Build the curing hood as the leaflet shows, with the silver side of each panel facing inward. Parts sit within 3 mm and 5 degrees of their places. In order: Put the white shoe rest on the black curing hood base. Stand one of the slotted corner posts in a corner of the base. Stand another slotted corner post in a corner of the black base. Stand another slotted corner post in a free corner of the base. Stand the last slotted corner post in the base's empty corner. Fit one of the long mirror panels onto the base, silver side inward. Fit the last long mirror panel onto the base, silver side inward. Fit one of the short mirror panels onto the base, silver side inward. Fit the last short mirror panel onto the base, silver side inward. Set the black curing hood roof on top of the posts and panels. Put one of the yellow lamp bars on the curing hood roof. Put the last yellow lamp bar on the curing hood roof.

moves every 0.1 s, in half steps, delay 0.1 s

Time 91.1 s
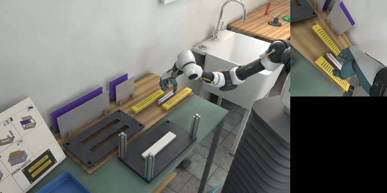C536 R544695532521598506416515553038t515520624i521573626m504573626r487573621l472576609e621682540

R492528530532518500500
R492526525526514499500
R494524518519510500500
R498518511511506502500
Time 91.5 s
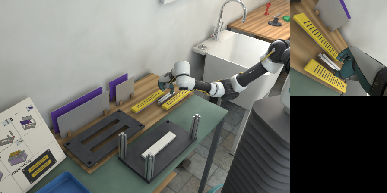C536 R542701539523595523424503564038t515520624i521573626m504573626r487573621l472576609e621688527

R501510503506502501500
hold
R501498498
hold
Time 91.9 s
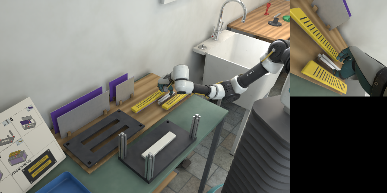C536 R542704540523594526425500566038t515520624i521573626m504573626r487573621l472576609e622689525

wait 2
R501508498t500502500i500498500m500499500r500495500l500495500
R501522498499500502500t500507499i500495499m500497499
R502528497t500502500i500498500m500499500
R502526497t500507499i500495499m500497499
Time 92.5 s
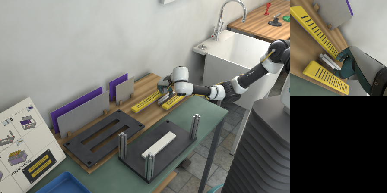C536 R542707540522594526425500566032t515524624i521570625m504572625r488569621l472571609e623690525

R501518498t500501500i500499500m500497500
R501508498t500504499i500497499m500498499
R500504500t501510498i500495499m500497499
R499502502t501515496i499492498m500496499
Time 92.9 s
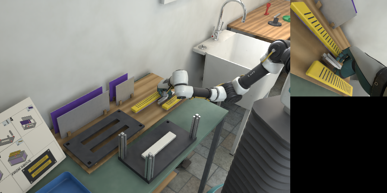C536 R542711540522594526425500566026t515527623i521567625m504569625r488569621l472571609e624691524

R495500504
R490500508498500499500t500503500i500497500m500499501r500494500l500494500
R483502513t501499501
R480504518t501497502i500500501m500501501
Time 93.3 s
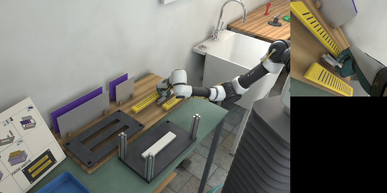C536 R540711541523594525425500566015t514534622i521563624m504565624r487566621l472568609e623690525

R481506517t502497501i500502501
R486508512t502492502i500506501m500503501r500506500l500505500
R499510502t503494501
R511512493t505496501i500505500
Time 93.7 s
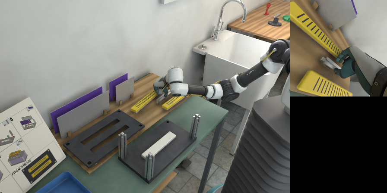C536 R536711544523594525425501566026t512526624i521566625m504567625r488565621l472567609e620688526

R520516486i500502500
R521520484t506495502
R516520489t507495502
R508516495t504500500i500499500
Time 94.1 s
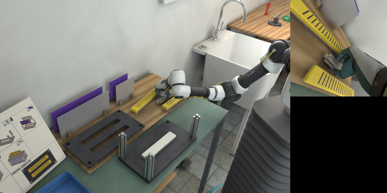C536 R540714541523594525425501566031t516523625i521569625m504568626r487569621l472570609e622690525

Rt499502500
Rt498503499
hold
hold
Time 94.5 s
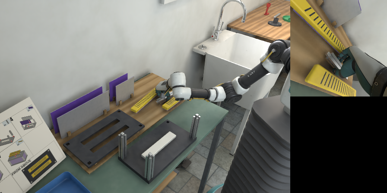C536 R540715541523594525425500566029t516525625i521568625m504568626r487569621l472570609e624691525

Rt499505500i500495500m500494500r500496500l500495500
hold
Ri500495500m500494500r500496500l501495500
Rt500499500i500499500m500494500r500496500l501494500
Rt500504499i500498499m500499499r500493500
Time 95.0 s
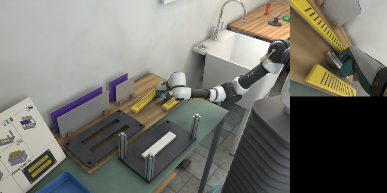C536 R540715541523594525425500566022t515528625i521565626m504563626r488565621l472565609e624691525

Rt501512497i500495498m500498498l500496500
Rt502519495i500492498m500498498
Rt501519494i500491497m500496498
Rt501517495r500497499
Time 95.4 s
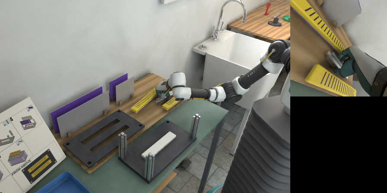C536 R540715541523594525425501566020t515529624i521564625m504563625r487560622l473560609e624691525

R501488498i500490497m501495498
R501478498
R501466498
R503460499
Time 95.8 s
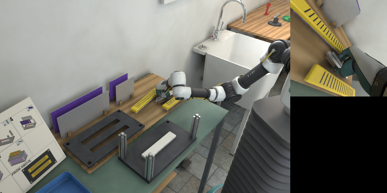C536 R540713541523594525425501566019t516530624i521564625m504563625r487560622l473560609e623690525

R503464499
R502472497
R502484497
hold
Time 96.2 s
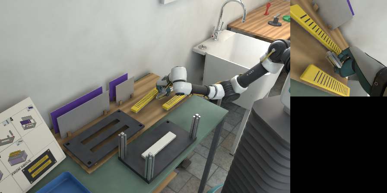C536 R540707541523594525425500566019t516530624i521564625m504562625r487560622l473560609e621689526

hold
R503490495498500503500
R504482489493500508500
R505468480486498515500
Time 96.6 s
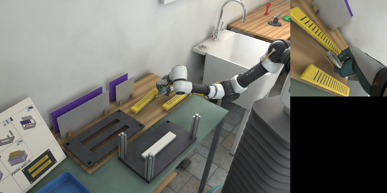C536 R540706541521595524425500566019t516530624i521564625m504562625r487560622l473560609e621689526

R505458473481498521500
R507450465477498523500
R508446463473496526500
R509446461472496528500
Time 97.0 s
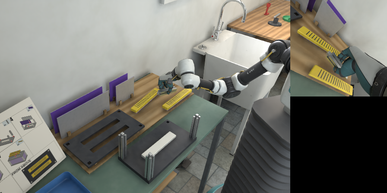C536 R540697534506599510424498565019t516530624i521564625m504562625r487560622l473560609e624688532

R509448461472496528500t499516495m500496499r501496499
R507456460473498526500
R507466460473498526500
R506478459473496526500
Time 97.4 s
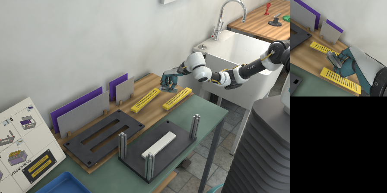C536 R541688525485598490423495564019t516529624i521564625m504562625r488560622l473560609e629683545

R506488459472496528500
R507496460472496528500
R508500458472496528500
R507500457472496528500
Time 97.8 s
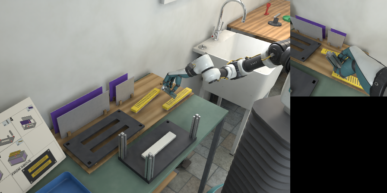C536 R541686518469591472423492563019t516529624i521564625m504562625r488560622l473560609e638676558

R505500456472496528500
R504500458473498526500
R504502458473498526500
R504504458474496529500
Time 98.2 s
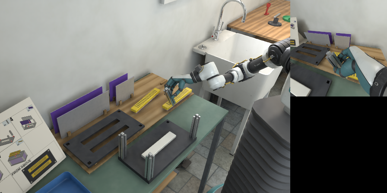C536 R542686508451573452423490563019t516529624i521564625m504562625r488560622l473560609e648678558

R504504458474496529500
R504504458473496526500
R503504460473498526500
R502510466477498523500i499491498r501495498
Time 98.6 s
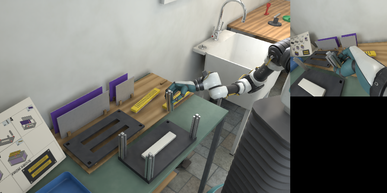C536 R542686499440551439424486564019t516529624i521564625m504562625r488560622l473560609e659688546

R502516473483498518500
R501518482488498512500
R500518488494498506500
R500514493
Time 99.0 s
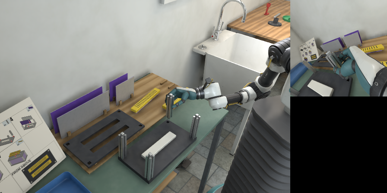C536 R542689494435536433425485564019t516529624i521564625m504562625r488559622l473560609e665693536

R500508496
hold
hold
hold
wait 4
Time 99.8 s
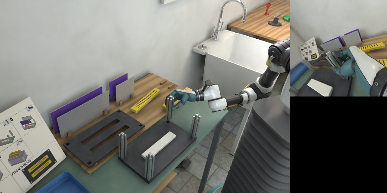C536 R543691494435535433425485564019t516529624i521564625m504562625r488559622l473560609e666694534

R498496496
hold
hold
R499498497
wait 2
R499498497499502502500
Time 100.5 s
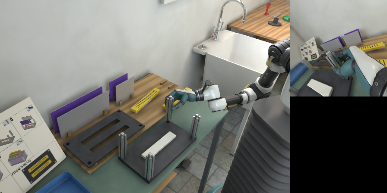C536 R542691493435536433425485564019t516529624i521564625m504562625r488559622l473560609e666694534

R501500498
R500504500498502503500
R500504500
R500504500499502502500
